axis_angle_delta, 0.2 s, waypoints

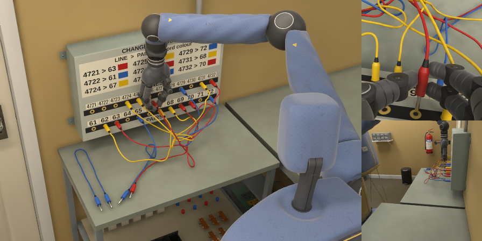R 930 -82 211, 3 0 -100, -8 100 -1, 8, tips 0 -15 176, 15 17 178, -15 15 177. Base. Camera -484 616 1312, 69 -40 -60, -48 -88 3

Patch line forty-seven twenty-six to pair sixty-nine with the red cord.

position: 1.0 -0.1 0.1; rotation: -0.40 -0.89 -0.20 0.1; gripper: 0.0; thumb: 0.0 2.0 -0.9; index: 0.0 -1.7 -0.7; middle: 0.0 -1.5 -0.6
base: 0.0 0.0 0.0
